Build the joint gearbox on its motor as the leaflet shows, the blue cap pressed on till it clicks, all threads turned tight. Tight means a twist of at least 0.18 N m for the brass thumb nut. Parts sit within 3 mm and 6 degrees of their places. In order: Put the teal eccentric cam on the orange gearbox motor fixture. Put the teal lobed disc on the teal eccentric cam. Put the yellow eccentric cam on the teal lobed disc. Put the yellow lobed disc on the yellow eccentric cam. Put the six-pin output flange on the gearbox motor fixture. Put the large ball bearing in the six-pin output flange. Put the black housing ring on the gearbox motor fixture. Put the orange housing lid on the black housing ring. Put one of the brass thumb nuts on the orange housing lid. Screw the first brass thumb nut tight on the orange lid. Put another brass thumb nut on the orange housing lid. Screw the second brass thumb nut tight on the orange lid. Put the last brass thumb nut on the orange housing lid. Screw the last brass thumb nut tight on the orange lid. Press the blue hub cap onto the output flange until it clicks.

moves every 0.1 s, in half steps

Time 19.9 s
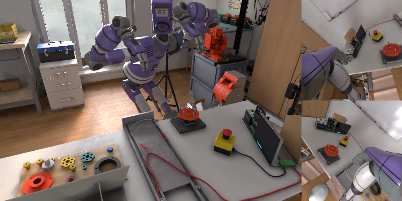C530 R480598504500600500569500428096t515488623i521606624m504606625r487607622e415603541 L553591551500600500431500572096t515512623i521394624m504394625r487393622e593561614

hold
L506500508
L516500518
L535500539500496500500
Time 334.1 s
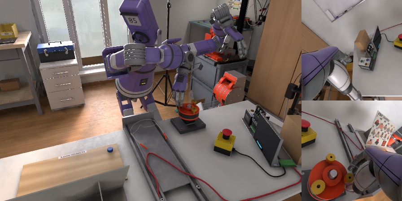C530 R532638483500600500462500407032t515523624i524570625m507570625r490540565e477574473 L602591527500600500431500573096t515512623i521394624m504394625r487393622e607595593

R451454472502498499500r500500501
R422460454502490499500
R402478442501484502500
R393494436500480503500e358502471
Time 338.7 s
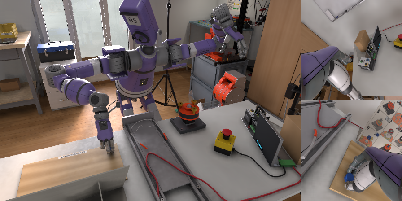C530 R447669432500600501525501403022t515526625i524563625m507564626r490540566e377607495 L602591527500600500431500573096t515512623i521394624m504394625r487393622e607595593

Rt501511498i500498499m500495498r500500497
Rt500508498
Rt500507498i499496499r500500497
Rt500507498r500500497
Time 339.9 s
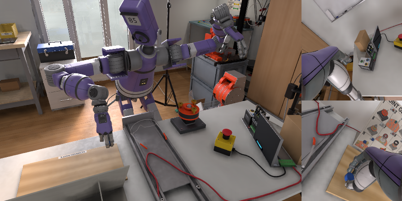C530 R447657433500600500525500403019t515529624i524563625m506563625r490542557e376606496 L602591527500600500431500573096t515512623i521394624m504394625r487393622e607595593

R528372514498498501500t501511497i499495499m500494498r500501499
R551388526500492500500e524464466 Le499500498
R579410540500484500500
R602442550501476502500
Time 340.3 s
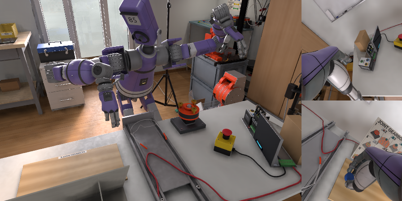C530 R457634438501600500531499405019t515529624i524563625m506563625r490543556e381599490 L602591527500600500431500573096t515512623i521394624m504394625r487393622e607595593

R614478559501470502500
R619496562501466502500
R622500563502464499500
R626500565502462499500e585466440
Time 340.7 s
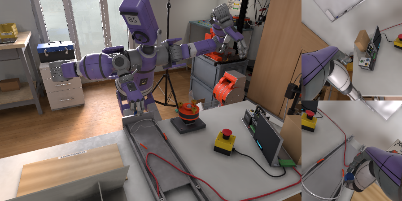C530 R482631450499600500552500414019t515529624i524563625m506563625r490543556e394593477 L602591527500600500431500572096t515512623i521394624m504394625r487393622e607595593

R623500564502460499500e591470445
R621500561502460499500e596472451
R622500563500460497500e605474456
R621500561500464497500e610480463
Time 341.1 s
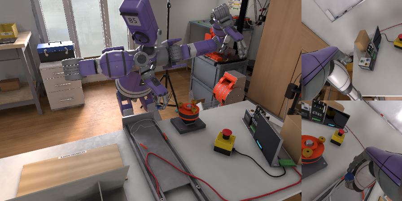C530 R507631463499600501574501432019t515529624i524563625m506563625r490543556e414586466 L602591527500600500431500572096t515512623i521394624m504394625r487393622e607595593

R621500561502466499500e616480471
R618502561500470500500
R610504557499476498500
R592512547500484497500
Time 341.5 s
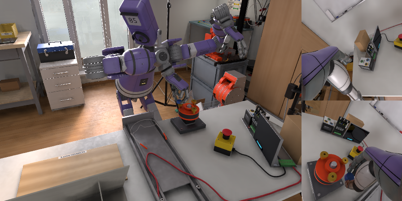C530 R531631476499600501586501450019t515529624i524563625m506563625r490543556e439583462 L602591527500600500431500572096t515512623i521394624m504394625r487393622e607595593

R574522537500490497500
R547524522e551506501
R523524510e523504500
R508516504
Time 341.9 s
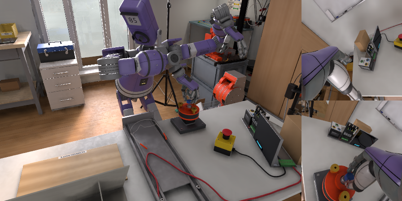C530 R543636481499600501589501454019t515529624i524563625m506563625r490543556e451584462 L602591527500600500431500573096t515512623i521394624m504394625r487393622e607595593

hold
hold
hold
R499504498
R500508497
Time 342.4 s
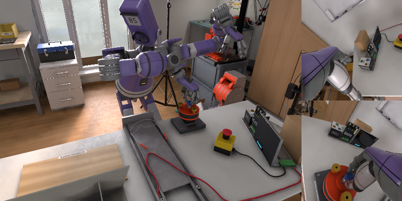C530 R543637481500600501589500454019t515529624i524563625m506563625r490543556e452585461 L602591527500600500431500573096t515512623i521394624m504394625r487393622e607595593

R500510497
R500510500
R500508500
R500508500
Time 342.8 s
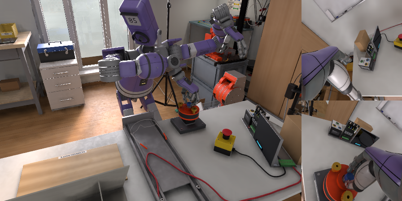C530 R543639481500600501589500454019t515529624i524563625m506563625r490543556e452586461 L602591527500600500431500573096t515512623i521394624m504394625r487393622e607595593

R500508500t500510497i499494498
R500510500
R500508500
hold
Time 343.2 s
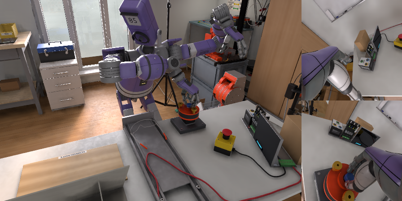C530 R543641481500600501589500454019t515528624i524562625m506562625r490543556e452587461 L602591527500600500431500573096t515512623i521394624m504394625r487393622e607595593

hold
Rt501517496i499493498m500492497
Rt502524492i498489496m500488495
R500502500t502525492
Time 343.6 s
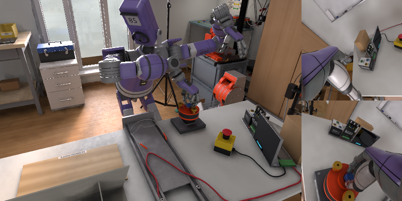C530 R543641481500600501589500454018t515529624i523562625m507562625r490543556e452587461 L602591527500600500431500573096t515512623i521394624m504394625r487393622e607595593

R500504500i498487496m499487495
R500508500t502525491i498488496
R500510500
R500514500
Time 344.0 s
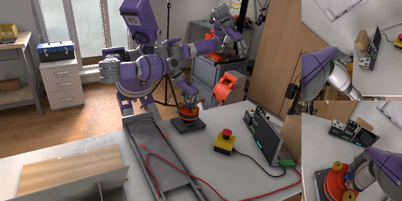C530 R543641481500600500589500454017t514529624i523562625m506562625r490543556e452587461 L602591527500600500431500573096t515512623i521394624m504394625r487393622e607595593

R499516498
R499518498501500502500
R499520498
R499522498
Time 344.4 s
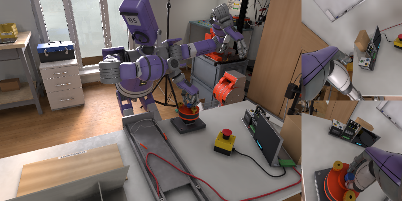C530 R543642481501600500589500454017t514529624i523561625m506561625r490543556e452588461 L602591527500600500431500573096t515512623i521394624m504394625r487393622e607595593

hold
R499500498
hold
hold
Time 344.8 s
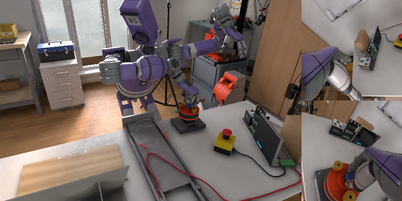C530 R543642481500600501589501454016t515530624i523562625m506561625r490543556e452588461 L602591527500600500431500572096t515512623i521394624m504394625r487393622e607595593

hold
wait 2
R499498498
R499496498
R500494500
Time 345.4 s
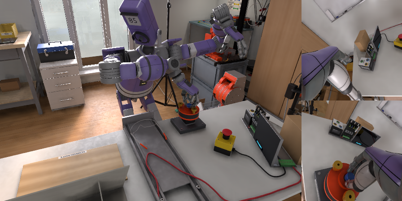C530 R543641481500600501589501454017t515529624i523562625m506562626r490543556e452588461 L602591527500600500431500573096t515512623i521394624m504394625r487393622e607595593

R500494500
R500494500
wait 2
R500500500t502526491i499489497m500487494
hold
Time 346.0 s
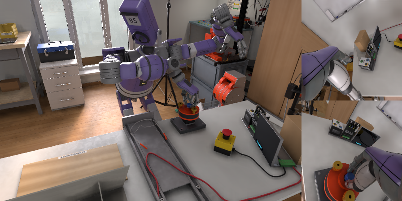C530 R543641481500600501589501454018t515530624i524562625m506562626r490543556e452588461 L602591527500600500431500573096t515512623i521394624m504394625r487393622e607595593

hold
hold
Rt501516495i499493497m500491496
Rt500503499i500499499m500498499
Rt500499500i500501500m500501500
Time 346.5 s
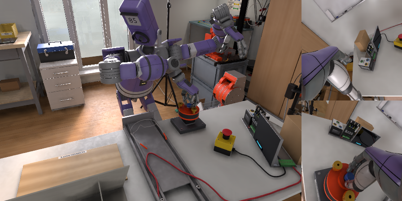C530 R543641481500600501589501454020t515528624i525563625m506563626r490543556e452588461 L602591527500600500431500573096t515512623i521394624m504394625r487393622e607595593

Rt500499500i500502500m500501500
Rt500499500i499502500m500502500
Rt500498500i500503500m500502500
Rt500494499i500506500m500507499r500499503
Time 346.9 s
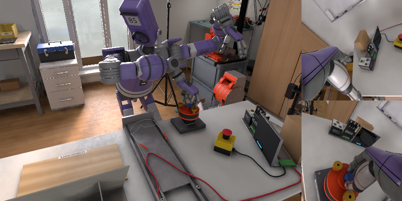C530 R543641481500600501589501454025t515526624i524566625m506566626r490543556e452588461 L602591527500600500431500573096t515512623i521394624m504394625r487393622e607595593

Rt500495500i500505500r500498506
Rt500498500m500504499r500497507
Rm500501500r500499506
R500494500r500500504
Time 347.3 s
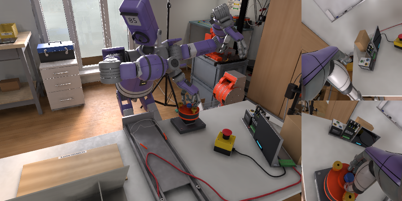C530 R543641481500600501589501454033t515523624i524570625m506571625r490540564e452588461 L602591527500600500431500573096t515512623i521394624m504394625r487393622e607595593

R500478500r500500503
R497454500500498500500t500496500i500505500m500504500
R492424499500494500500t500490500i500510500m500510500r500500501
R475406497500492500500t500487500i500513500m500513500
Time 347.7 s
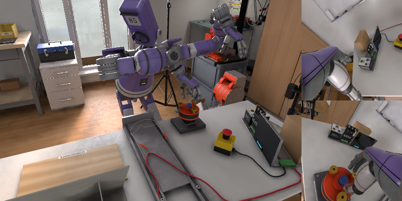C530 R542629481500600501590501456045t515517624i524577625m506577625r490540566e450584462 L602591527500600500431500573096t515512623i521394624m504394625r487393622e607595593

R446404496500492500500e440460511
R422416494500490500500e414464513
R410432494500490500500e404480513
R415452495500492500500
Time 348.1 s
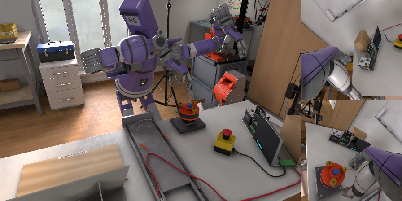C530 R526613480501600500592500462059t515510624i524584625m506584625r490540566e435577464 L602591527500600500431500573096t515512623i521394624m504394625r487393622e607595593

R430464494
R446474496500496503500
R465484497
R479492499
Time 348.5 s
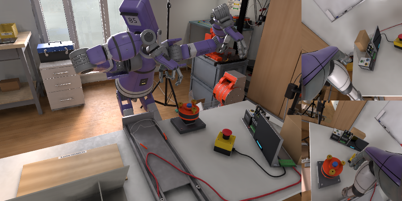C530 R516608479500600500593500464059t515510624i524584625m506584625r490540566e423578466 L602591527500600500431500573096t515512623i521394624m504394625r487393622e607595593

R492496499500500500500
hold
hold
hold
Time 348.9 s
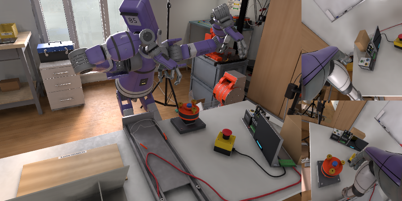C530 R515608479500600500593500464059t515510624i524584625m506584625r490540566e422578466 L602591527500600500431500572096t515512623i521394624m504394625r487393622e607595593

hold
hold
hold
hold
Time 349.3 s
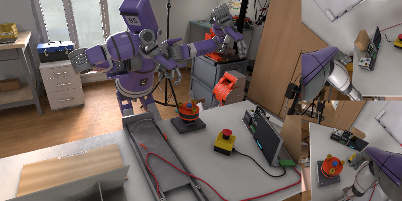C530 R515608479500600500593500464059t515510624i524584625m506584625r490540566e422578466 L602591527500600500431500573096t515512623i521394624m504394625r487393622e607595593

done
